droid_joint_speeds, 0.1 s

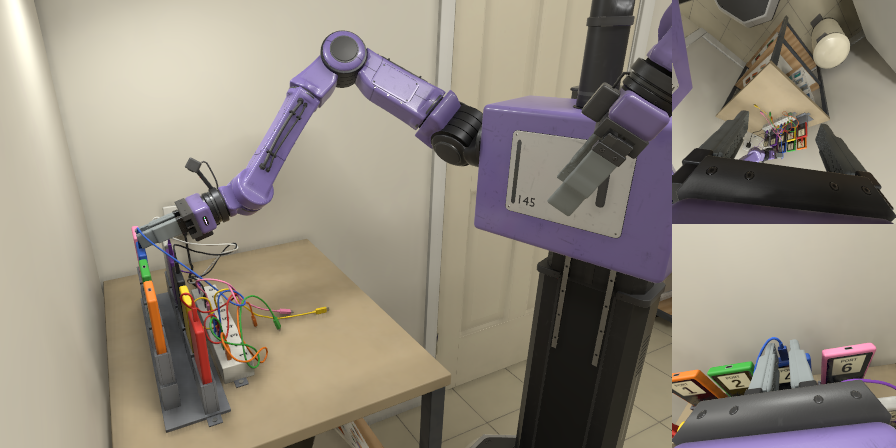R joints 146 45 -8 101 -25 42 147, 646 -518 999, 93 -27 -25, -28 -96 0, 19. L joints 152 61 67 129 -22 -81 18, 348 98 1158, 17 -48 -86, 94 34 0, 94. Torso joints 713. Base. Camera 926 333 1343, -61 -70 -37, -74 67 -3

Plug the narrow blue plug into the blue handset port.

[0.56, -0.04, -0.36, 0.51, 0.02, 0.11, -0.13, 0.80, 0.01, 0.01, 0.00, 0.02, 0.00, 0.00, 0.01, 0.00, 0.000, 0.000, 0.000, 0.00]
